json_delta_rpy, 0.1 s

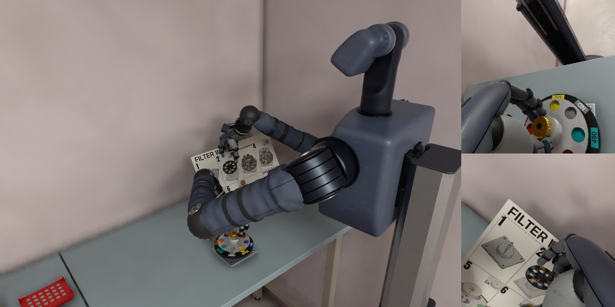R 630 -80 267, -1 0 -100, 100 -8 0, 40, tips 15 9 124, 15 84 125, 7 43 74, -10 40 66, -22 39 59. L 454 92 86, 0 0 -100, 91 42 0, 30, tips 16 -26 124, 24 -71 125, 7 -71 125, -10 -40 58, -22 -41 52. Camera -285 845 891, 63 -65 -42, -72 -69 -3

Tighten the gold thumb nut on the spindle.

{"left": {"position": {"x": -0.6, "y": 0.3, "z": -0.3}, "rotation": {"roll": 0.0, "pitch": 0.0, "yaw": 2.5}, "grip": 0.33, "ring": {"ring_x": 0.0, "ring_y": 1.0, "ring_z": 0.4}, "little": {"little_x": 0.2, "little_y": 0.1, "little_z": 2.4}}}
